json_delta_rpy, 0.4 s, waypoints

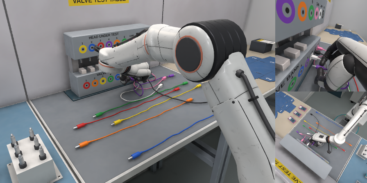R 862 -129 898, 51 -17 -85, 14 -95 27, 0, tips 25 51 154, 26 79 157, 9 64 89, -14 61 80, -31 60 72. Base. Camera 37 313 1312, 77 -45 -45, -49 -87 1

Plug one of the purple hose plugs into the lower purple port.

{"arm": {"position": {"x": 4.3, "y": 0.1, "z": -0.2}, "rotation": {"roll": -0.4, "pitch": -0.1, "yaw": -0.1}, "thumb": {"thumb_x": 0.0, "thumb_y": 4.0, "thumb_z": -2.0}, "index": {"index_x": -0.1, "index_y": -4.0, "index_z": -2.0}, "middle": {"middle_x": 0.0, "middle_y": -0.6, "middle_z": 0.3}, "ring": {"ring_x": -0.5, "ring_y": -0.3, "ring_z": -0.8}, "little": {"little_x": 0.8, "little_y": -0.4, "little_z": -0.2}}, "base": {"forward": -0.1, "left": 0.0, "turn_left": 0.0}}
